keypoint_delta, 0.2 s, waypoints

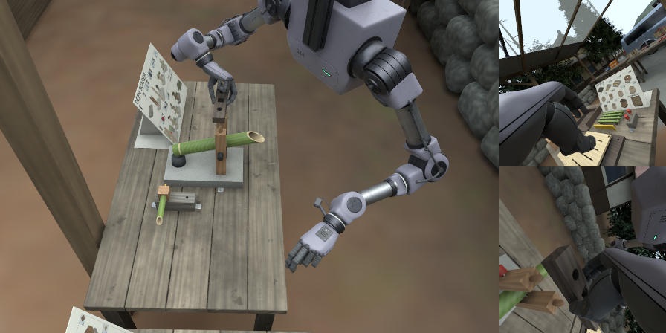R -56 945 1097, -1 84 -54, 100 0 -2, 35, tips 16 19 124, 23 70 125, 5 69 125, -12 43 56, -28 41 51. L 177 1019 510, -40 82 -41, 58 57 58, 42, tips 15 -19 125, 23 -75 125, 5 -76 125, -11 -40 66, -27 -38 59. Base. Camera 1327, 4 76 64, 100 -5 0

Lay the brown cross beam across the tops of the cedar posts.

R498519497516500501486500501t504546480i498477492m500475489r500500500l500500500 L500500500503502502498497497t500500500i500500500r500500500l500500500 B500500500
